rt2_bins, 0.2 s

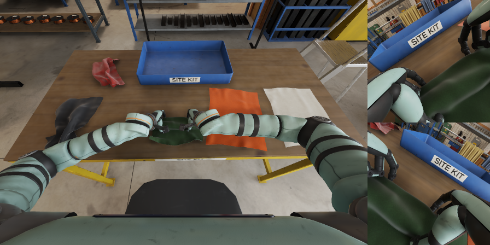R 423 -19 14, 0 28 -96, 100 1 1, 33, tips 13 8 106, 13 69 98, 5 38 52. L 421 87 8, 3 -27 -96, -100 -1 -2, 34, tips 12 -9 95, 13 -73 97, 5 -38 53. Base. Head 0 55. Camera 98 0 557, 52 0 -86, 0 -100 0

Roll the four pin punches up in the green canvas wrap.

0 128 127 129 128 124 128 199 129 133 126 129 125 127 128 128 128 128 128 128 128 126 127 197 129 125 126 128 131 126 128 128 128 128 128 128 128 128
